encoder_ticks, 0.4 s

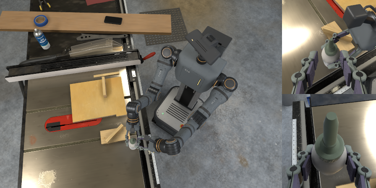R joints 49 -9 90 15 -96 -22, 687 -68 162, 60 42 -68, 57 -82 0, 51. L joints 79 -9 51 41 -103 -46, 678 -23 269, 20 -70 -68, -96 -28 0, 40. Torso joints 616. Camera 885 128 1460, -34 -24 -91, -58 81 0
2602,1941,3073,2222,952,1794,51,2948,1947,2632,2516,878,1528,40,616

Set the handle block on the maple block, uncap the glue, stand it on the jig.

2602,1940,3074,2222,951,1795,45,2950,1903,2576,2480,939,1516,40,616
